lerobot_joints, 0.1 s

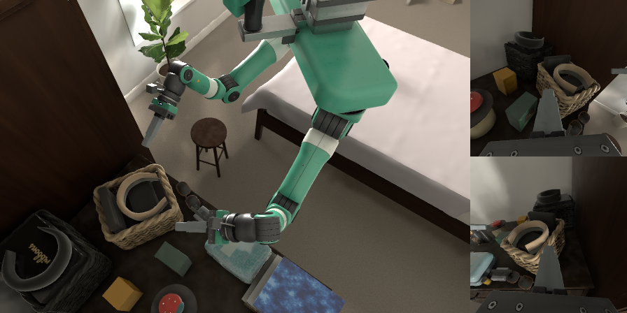R joints -19 52 91 -153 83 -1, 548 103 1461, 59 68 -43, 64 -72 -26, 0. L joints 44 47 106 -123 102 -9, 478 388 1462, 84 -32 -43, -23 -94 26, 0. Torso joints 561. Base. Camera 389 635 2243, -11 -48 -87, -98 22 1
{"right_j1.pos": -18.8, "right_j2.pos": 52.1, "right_j3.pos": 91.3, "right_j4.pos": -153.0, "right_j5.pos": 83.1, "right_j6.pos": -0.8, "right_grip.pos": 0, "left_j1.pos": 44.3, "left_j2.pos": 46.6, "left_j3.pos": 105.8, "left_j4.pos": -123.1, "left_j5.pos": 101.8, "left_j6.pos": -8.6, "left_grip.pos": 0, "t1.pos": 561.3, "forward.pos": 0.0, "left.pos": 0.0, "turn_left.pos": 0.0}

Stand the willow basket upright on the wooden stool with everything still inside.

{"right_j1.pos": -17.7, "right_j2.pos": 55.0, "right_j3.pos": 75.4, "right_j4.pos": -150.7, "right_j5.pos": 71.8, "right_j6.pos": -7.8, "right_grip.pos": 0, "left_j1.pos": 41.1, "left_j2.pos": 47.2, "left_j3.pos": 93.7, "left_j4.pos": -127.1, "left_j5.pos": 93.7, "left_j6.pos": -17.2, "left_grip.pos": 0, "t1.pos": 561.3, "forward.pos": 0.0, "left.pos": 0.0, "turn_left.pos": 0.0}
